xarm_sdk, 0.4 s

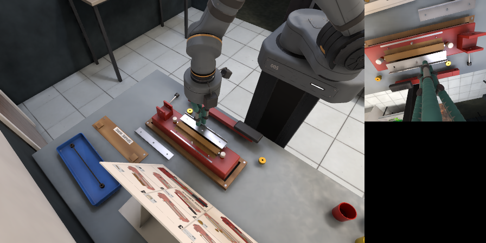R 381 -126 93, -1 1 -100, 50 -86 -1, 6. Base. Camera 724 129 665, -42 -42 -80, -68 74 -3
arm.set_servo_cartesian([381.3, -126.2, 93.0, -179.5, 0.3, 30.3])
arm.set_gripper_position(40)
base.move(0.0, 0.0, 0.0)

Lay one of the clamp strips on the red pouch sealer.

arm.set_servo_cartesian([380.5, -125.2, 91.6, -179.5, 0.3, 30.0])
arm.set_gripper_position(0)
base.move(0.0, 0.1, 0.0)
